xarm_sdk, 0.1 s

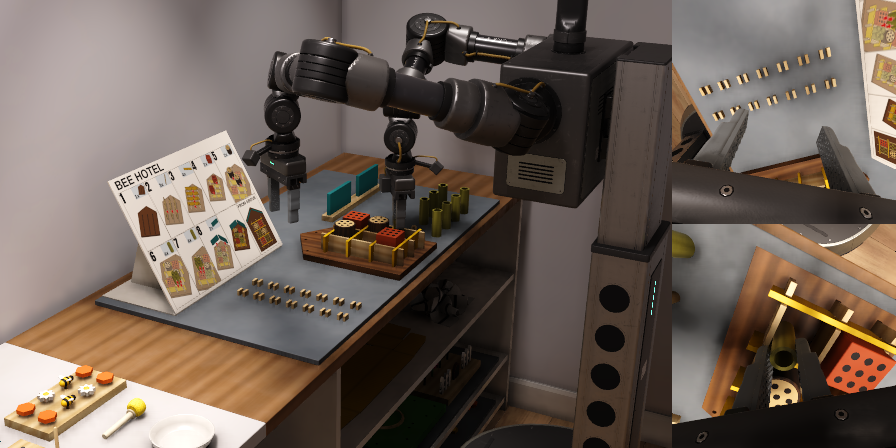R 406 20 840, 0 -1 -100, -61 79 0, 23. L 510 361 959, 0 0 -100, 87 -50 0, 68. Base. Camera -487 1998 1681, 44 -82 -36, -88 -47 0
right.set_servo_cartesian([406.2, 20.5, 840.3, -179.7, -0.3, -142.4])
right.set_gripper_position(181)
left.set_servo_cartesian([510.0, 361.3, 959.0, 179.9, 0.0, 60.0])
left.set_gripper_position(522)
base.move(0.0, 0.0, 0.0)

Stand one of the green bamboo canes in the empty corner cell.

right.set_servo_cartesian([406.4, 20.7, 840.1, -179.8, -0.1, -142.4])
right.set_gripper_position(328)
left.set_servo_cartesian([510.1, 361.3, 958.9, 179.8, 0.1, 60.0])
